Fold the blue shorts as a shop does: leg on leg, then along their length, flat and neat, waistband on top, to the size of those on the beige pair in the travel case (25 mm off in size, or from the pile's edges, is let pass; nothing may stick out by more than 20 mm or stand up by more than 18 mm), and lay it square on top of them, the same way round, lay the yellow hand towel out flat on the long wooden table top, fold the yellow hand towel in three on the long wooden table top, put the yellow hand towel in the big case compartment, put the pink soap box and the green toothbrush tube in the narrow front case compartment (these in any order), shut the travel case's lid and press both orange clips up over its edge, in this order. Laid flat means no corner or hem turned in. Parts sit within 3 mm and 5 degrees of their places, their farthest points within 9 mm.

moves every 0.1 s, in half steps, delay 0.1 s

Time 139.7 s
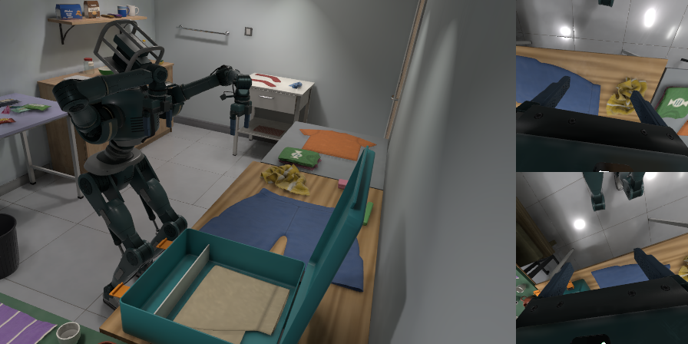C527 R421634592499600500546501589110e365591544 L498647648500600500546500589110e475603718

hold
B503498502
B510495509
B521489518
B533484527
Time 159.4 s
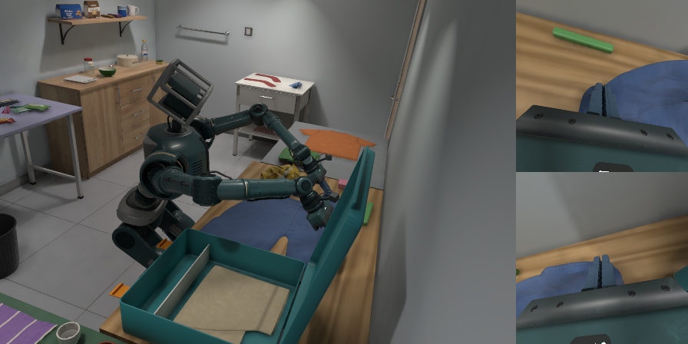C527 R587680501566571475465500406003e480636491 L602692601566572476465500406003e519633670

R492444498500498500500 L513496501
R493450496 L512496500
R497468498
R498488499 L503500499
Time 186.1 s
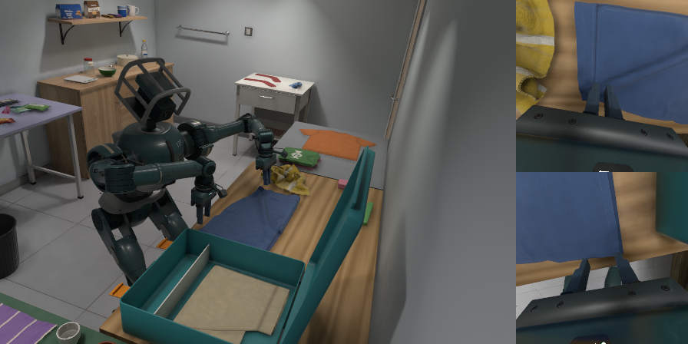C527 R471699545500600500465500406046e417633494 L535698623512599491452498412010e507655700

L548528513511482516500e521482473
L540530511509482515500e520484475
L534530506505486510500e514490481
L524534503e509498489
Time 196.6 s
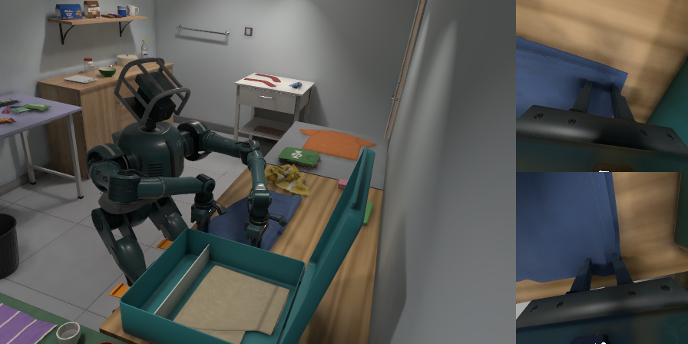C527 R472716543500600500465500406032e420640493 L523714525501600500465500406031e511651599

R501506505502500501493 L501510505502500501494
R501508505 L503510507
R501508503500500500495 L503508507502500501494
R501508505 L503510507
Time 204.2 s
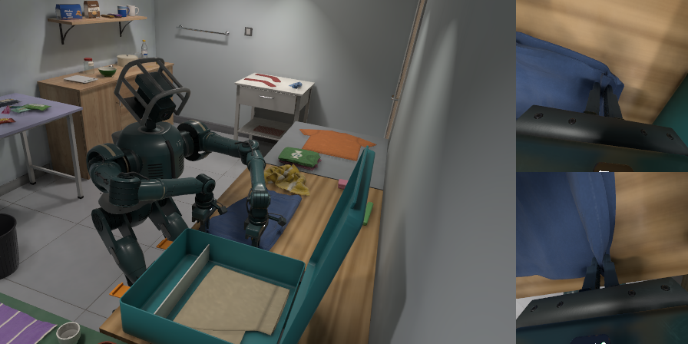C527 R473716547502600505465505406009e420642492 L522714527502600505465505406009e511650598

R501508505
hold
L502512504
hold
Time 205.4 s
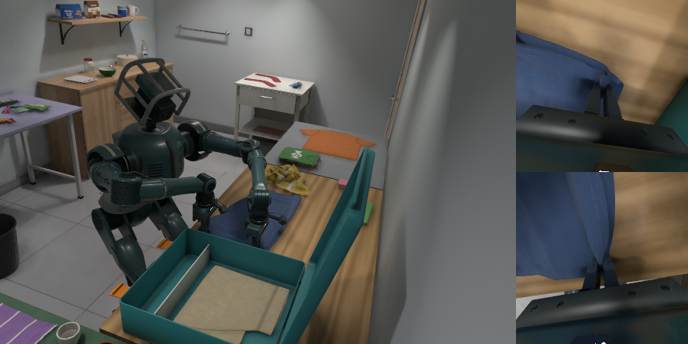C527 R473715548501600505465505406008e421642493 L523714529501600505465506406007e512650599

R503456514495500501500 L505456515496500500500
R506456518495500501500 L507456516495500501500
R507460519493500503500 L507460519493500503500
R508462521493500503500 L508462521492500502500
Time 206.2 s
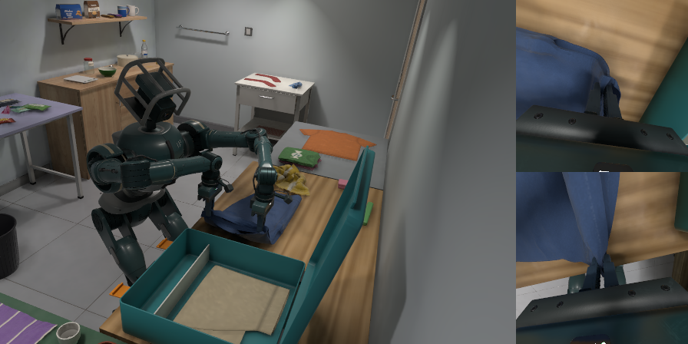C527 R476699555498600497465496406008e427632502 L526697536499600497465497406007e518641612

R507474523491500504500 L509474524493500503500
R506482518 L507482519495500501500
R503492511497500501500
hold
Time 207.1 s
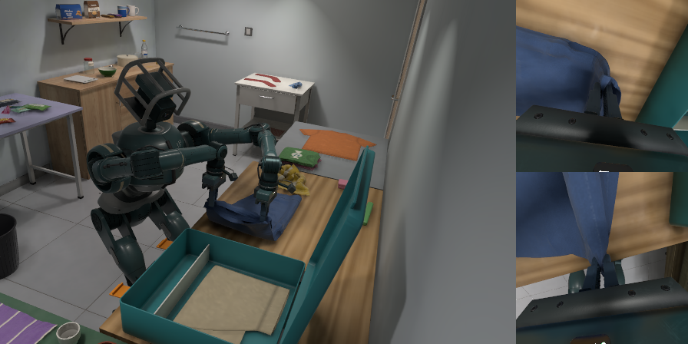C527 R478693560496599490465489407008e432627509 L528691541497600491465490407007e521639621

B498505500
B496511500
B494517500
B493523500
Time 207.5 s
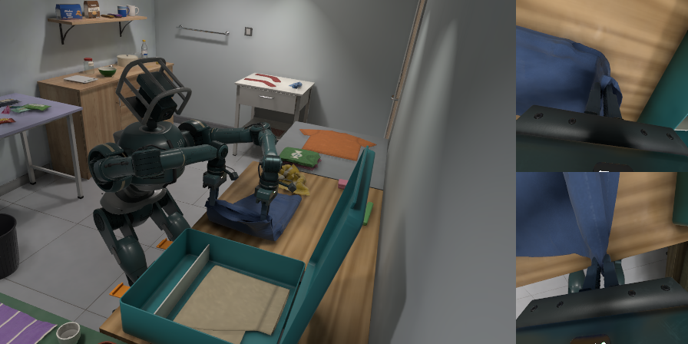C527 R479693563496599490465490407008e433627511 L529691544497600491465490407007e521639623

B492527500
B490531500
B489534500
L500500500 B488536500
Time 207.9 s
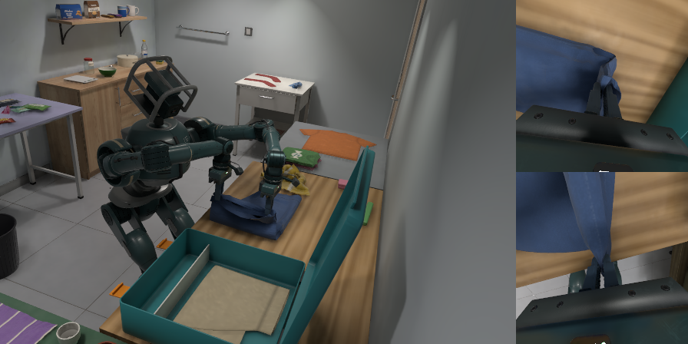C527 R483693575496599490465490407008e437627521 L533692555497600491465490407007e525639633

B488537500
B488537500
B488537500
B489535501
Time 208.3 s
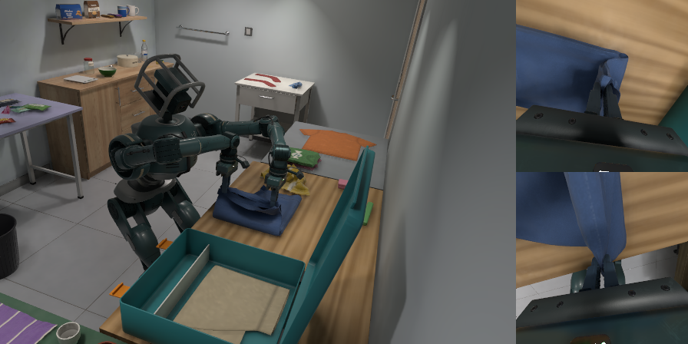C527 R489693590496599490465489407008e442627537 L539692571497600491465490407007e531639648

B490532501
B491529500
B492524500
B494519500
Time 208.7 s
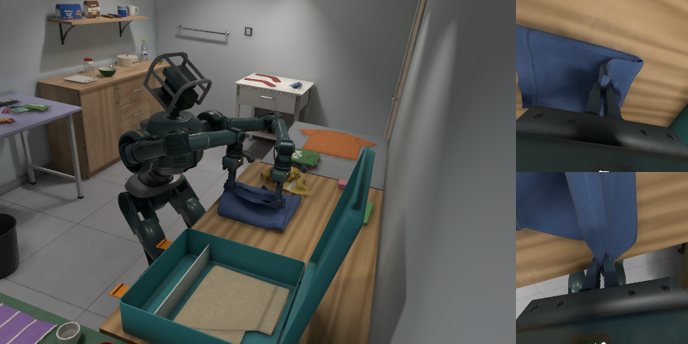C527 R493693602496599490465489407008e447627550 L543692583497600491465490407007e536639662

B495514500
B497508500
hold
hold
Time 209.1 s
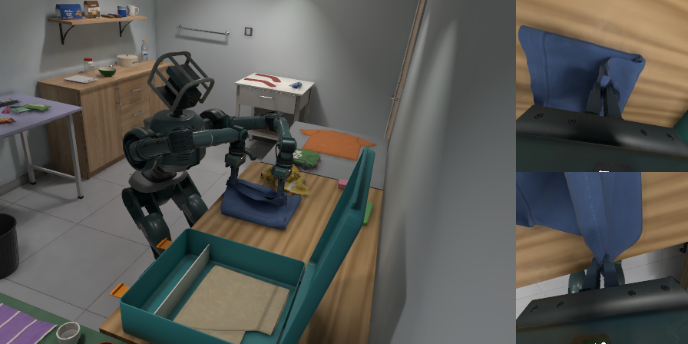C527 R495693608496599490465489407008e450627557 L545692589497600491465490407007e538639669

hold
hold
hold
hold
R501504505495500501500 L501504505495500501500
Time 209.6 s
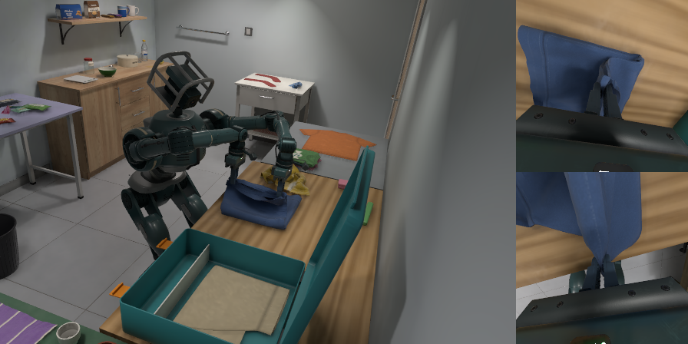C527 R495693608496599490465489407008e450627556 L545692589497600491465490407007e538639668

R504508512491500504500 L505508510488500504500
R507514519484500507500 L508512517481500507500
R511518521479500508500 L511516521479500508500
R510522522476500509500 L510520522478500510500
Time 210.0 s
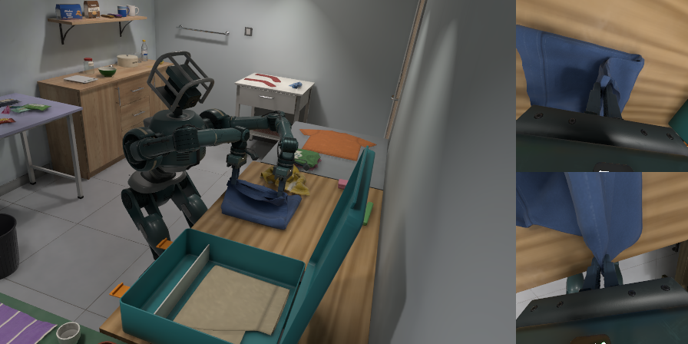C527 R496695610493598482466481408008e453627561 L546693591494598481466480408007e541641674

R508522521477500507500 L509522520476500509500
R506524520479500508500 L508522517476500509500
R506524518479500508500 L508524517479500508500
R506528518480500506500 L507528516480500509500
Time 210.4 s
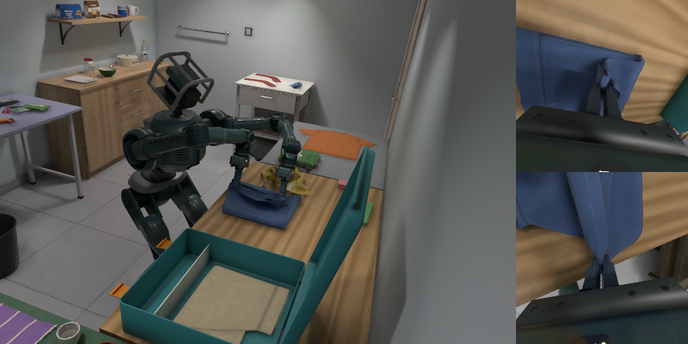C527 R498700615487593466468464413008e461628574 L548698595488593465467463413007e544647687

R505528515482500506500 L505526515481500507500
R502524513485500505500 L504522512485500505500
R502518508488500504500 L502518508489500503500
R500510504 L501510503493500503500
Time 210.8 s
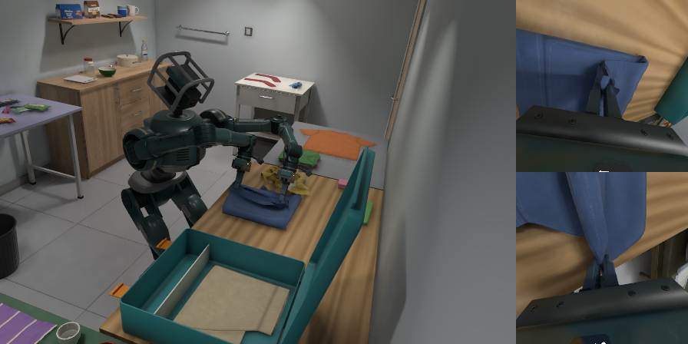C527 R499705617483588455470452418008e467631584 L549703598483588455469452418007e545653696

hold
L502500501500500500500
hold
L500500500
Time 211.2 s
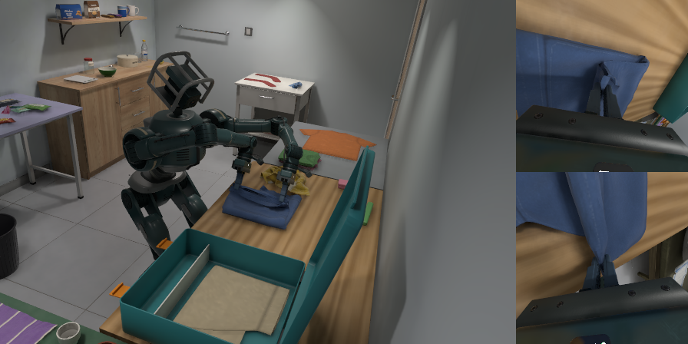C527 R499706618483587453470450419008e468632587 L549704599482587453470450419007e545655698

hold
hold
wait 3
R502508504 L502506504
R504516509503500499500 L504512509
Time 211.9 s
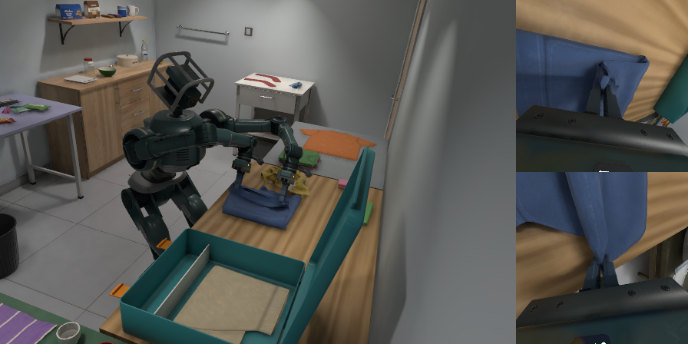C527 R499706618483587453470450419008e467631586 L549704598483587453470450419007e545654698

R504520512505500499500 L504516512
R504518512505500499500 L504514512
R502512508
R501506503
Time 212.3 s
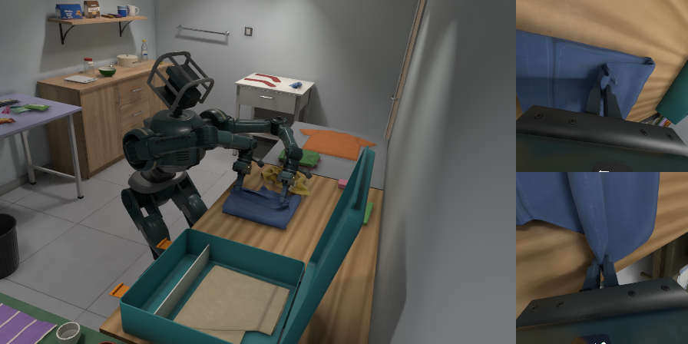C527 R500709620483588456470453417008e468634587 L550707600483587453470450419007e545656700

hold
hold
hold
R500500500500500500522 L500500500500500500523
hold
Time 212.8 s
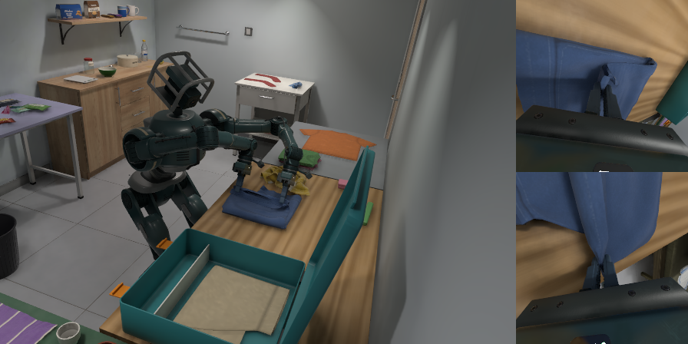C527 R500710620484588456470453417008e469634587 L550707601483587453470450419007e545656700

hold
hold
hold
hold
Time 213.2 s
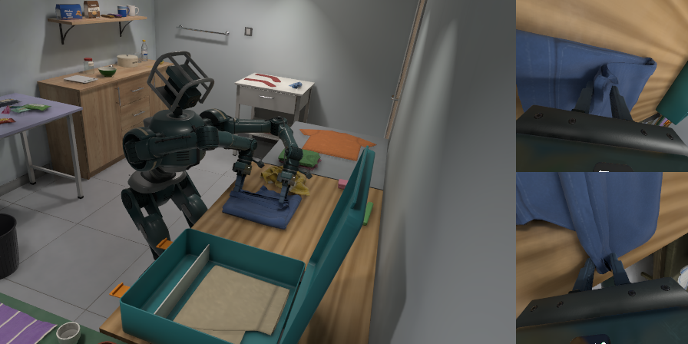C527 R500710620484588456470453417030e469634587 L550707601483587453470450419030e545656700

R499498502
R501498505504500498500 L503500507505500499500
R504496512510500495500 L507498516509500496500
R508494521518500494500 L510496525516500493500
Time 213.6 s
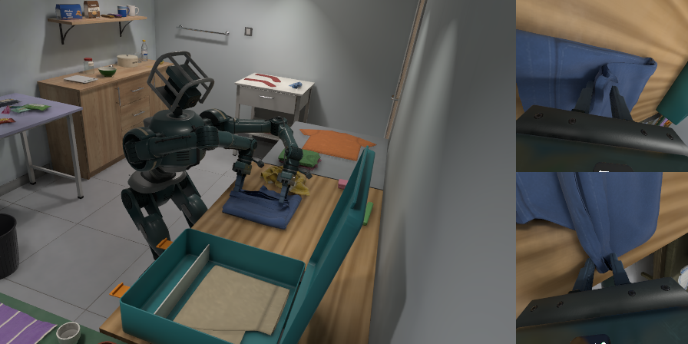C527 R500710621484589457469454417030e469634587 L550707601483587454470451418030e545656700

R512494531523500493500 L511496532521500492500
R514494534524500491500 L512494533524500491500
R513494536524500491500 L513494536524500491500
R512492533521500492500 L512492533524500491500
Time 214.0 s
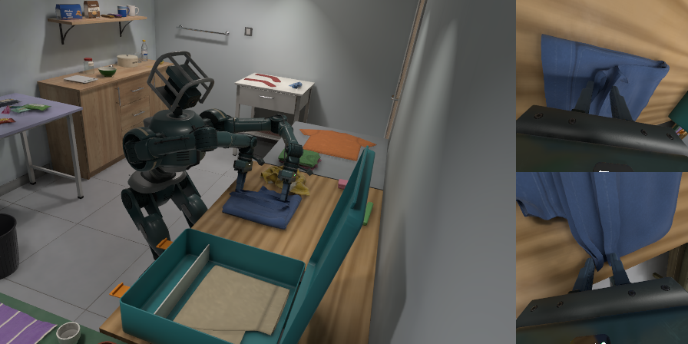C527 R502709626489595470467468411030e468634584 L553706607488593467467464413030e545652699

R512490531521500492500 L512490531521500492500
R509486527519500493500 L509486527519500493500
R509480524518502494500 L510482525518500494500
R507474523515500495500 L510478522515500495500
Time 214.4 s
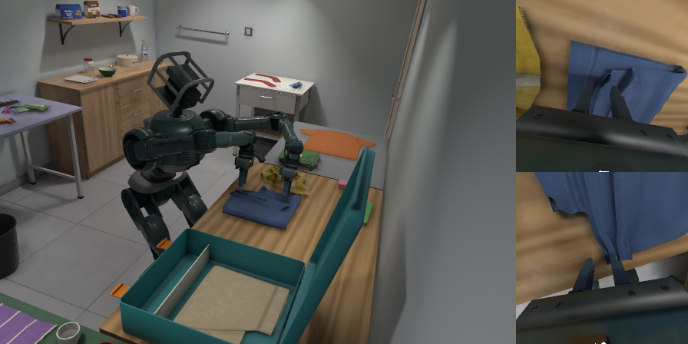C527 R505707633495599485466484407030e467635581 L555704614493598481466480408030e545648698

R508472521515500495500 L507478519515500495500
R506476518512500496500 L505480515512500496500
R504480509509500496500 L503484511509500496500
R502488504 L503492507
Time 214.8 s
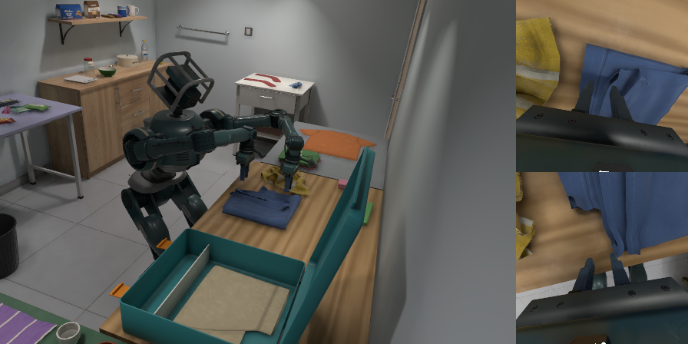C527 R506701637498600495465495406030e466634579 L557700618497600491465491407030e544645696

hold
hold
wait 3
R499502502
hold
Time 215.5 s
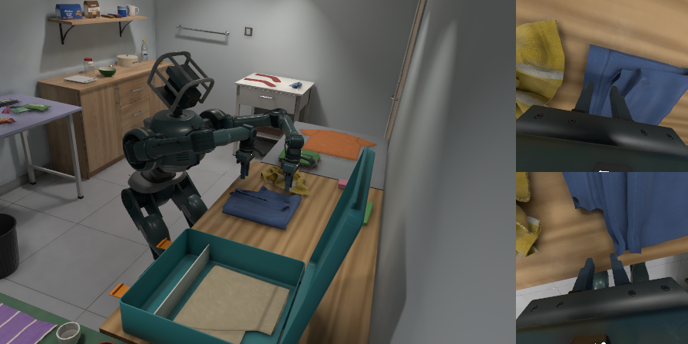C527 R507700638499600497465497406030e466634578 L557699619498600493465493407030e544644696

hold
hold
R497500489500500500497 L491498488502500501497e498488485
R496500476 L484498472503500499491
R492500460503500499493 L475496452504500498500
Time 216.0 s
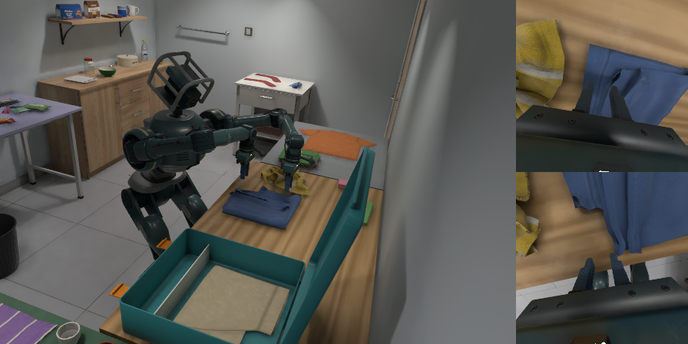C527 R506700637499600497465497406029e466634577 L557699618497600494465493406027e544643695

R489500449503500499488 L471498445505500499494
R487502445503500499500 L467498440505500499500
R487502445503500499497 L468498441507500497496
R488504446503500499500 L470500442
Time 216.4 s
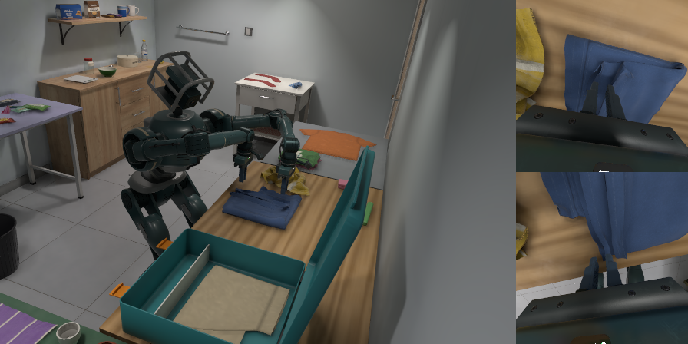C527 R504700628500600498465498406015e461634568 L551698607499600497465497406015e543641683

R487506445 L471504445503500499500
R486514442 L471514445
R486520442 L473522444
R490526452 L479526454
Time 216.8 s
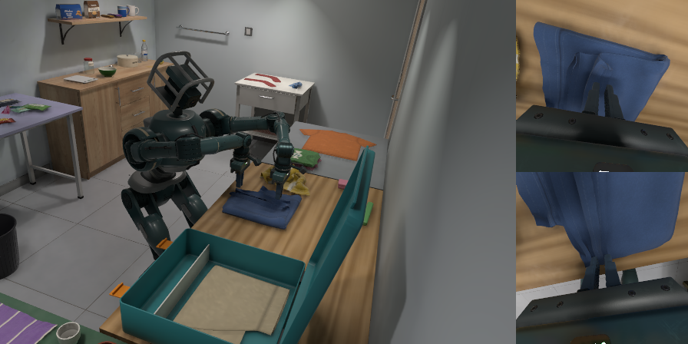C527 R501702616500600500465500406012e455635558 L544699596500600500465500406011e540641670

R492530467500500500503 L485528467500500500503
R495534481 L492530483
R496536491500500500494 L498530492498500499495
R499536497 L501528498
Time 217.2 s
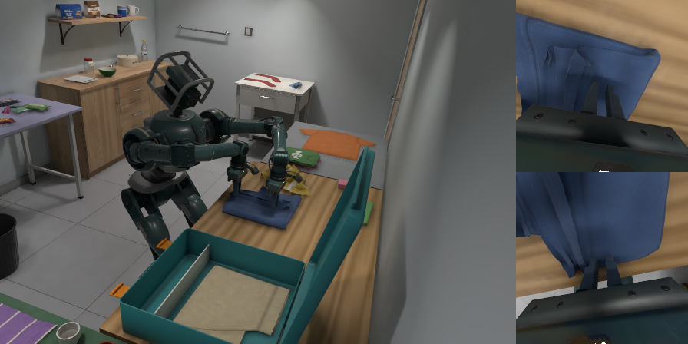C527 R499708609500600500465500406015e452638553 L541705588499600500465500406014e537645663

R500530500 L500524500500500500500
R502518501 L501516503
R501508505 L502508508
R505502515 L506502518
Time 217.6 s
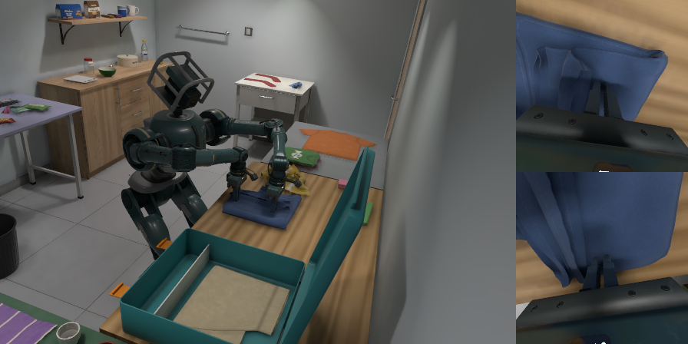C527 R499714608500600500465500406007e452641552 L541710588500600500465500406008e538647662

R508500521 L509500524
R510500525 L511500528
R509500527 L513502532
R508500529 L512502533
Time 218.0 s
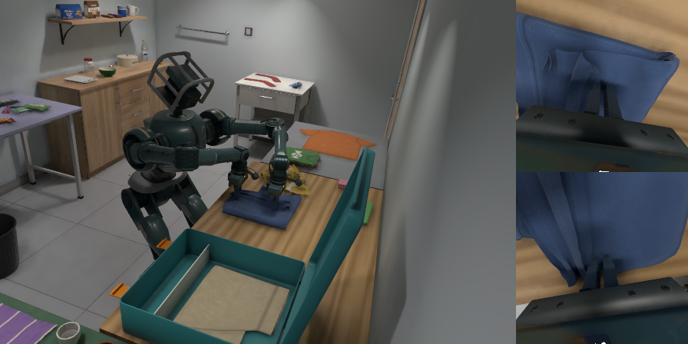C527 R501714612500600500465500406007e455641555 L543710592500600500465500406008e540647667

R508500529 L511500532
R509500527 L510500530
R509500524 L509500527
R509500524 L509502527
